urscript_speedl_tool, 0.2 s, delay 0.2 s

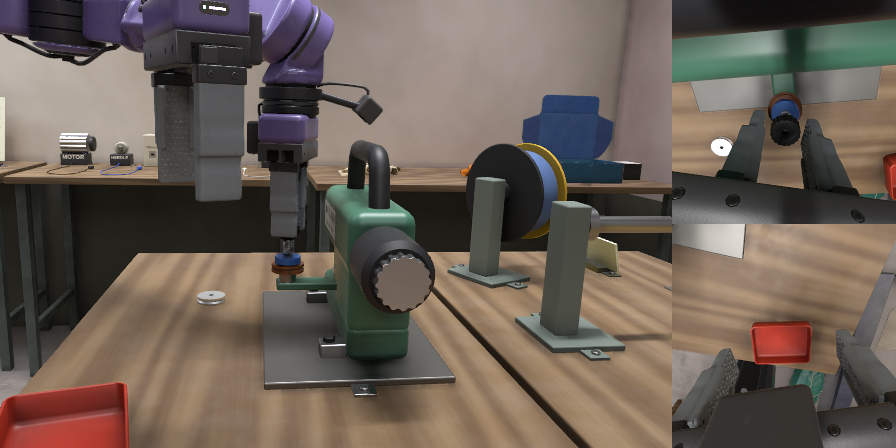R -101 47 414, 0 100 0, 49 0 -87, 94. L -51 127 650, 0 100 0, -14 0 -99, 35. Base. Camera 262, 1 19 98, 100 -3 0

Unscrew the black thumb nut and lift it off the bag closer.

speedl(in_tool([0.000, 0.000, 0.000, 0.00, 0.00, 0.00]), a=5) # right
rq_move(0) # right
speedl(in_tool([0.000, 0.000, 0.000, 0.02, 0.04, -0.56]), a=5) # left
rq_move(254) # left
set_base([0.000, 0.000, 0.00])
